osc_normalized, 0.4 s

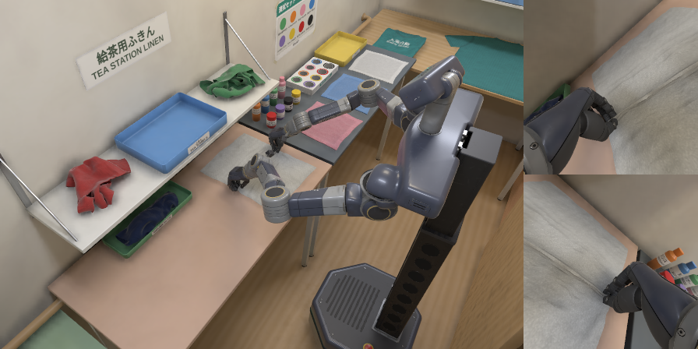R 634 -176 16, 0 0 -100, 100 -6 0, 0, tips 15 38 125, 21 51 126, 4 52 126, -13 47 122, -28 49 109. L 647 98 15, 0 0 -100, -100 6 0, 0, tips 17 -43 121, 20 -58 125, 4 -57 124, -12 -53 121, -28 -55 110. Base. Camera -21 1040 1279, 36 -60 -72, -86 -52 0

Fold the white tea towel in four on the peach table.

[0.001, 0.005, 0.106, 0.006, -0.028, 0.001, 1.00, 0.000, 0.000, 0.000, 0.000, 0.000, 0.000, 0.000, 0.000, 0.000, 0.000, 0.000, 0.000, 0.000, 0.000, 0.000, 0.004, -0.002, 0.106, -0.010, -0.022, 0.005, 1.00, 0.000, 0.000, 0.000, 0.000, 0.000, 0.000, 0.000, 0.000, 0.000, 0.000, 0.000, 0.000, 0.000, 0.000, 0.000, 0.000, 0.000, 0.000]
